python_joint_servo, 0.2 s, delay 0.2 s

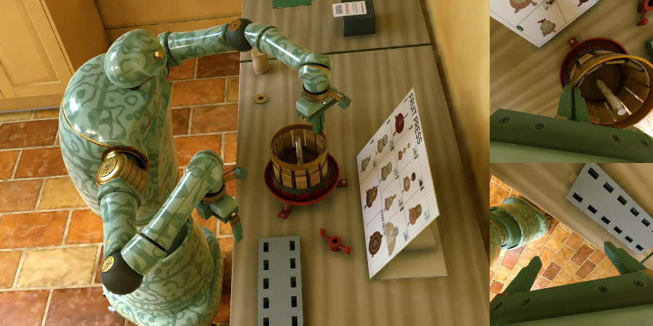R joints 130 81 -87 130 -121 139 -51, 363 -344 196, 0 0 -100, 78 -63 0, 110. L joints 123 -5 -100 46 -106 117 -34, 603 -19 186, -2 -1 -100, -71 -70 2, 3. Torso joints 208. Base. Camera 661 -1294 1489, -14 66 -74, 99 6 -13
right.servo_j([2.273, 1.407, -1.515, 2.273, -2.105, 2.427, -0.885])
right.gripper.move(0.110)
left.servo_j([2.149, -0.084, -1.745, 0.806, -1.856, 2.037, -0.590])
left.gripper.move(0.003)
torso.move(0.208)
base.move(0.000, 0.000, 0.000)

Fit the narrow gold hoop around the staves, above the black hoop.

right.servo_j([2.273, 1.408, -1.515, 2.272, -2.104, 2.426, -0.885])
left.servo_j([2.144, -0.082, -1.743, 0.810, -1.855, 2.033, -0.587])
left.gripper.move(0.000)
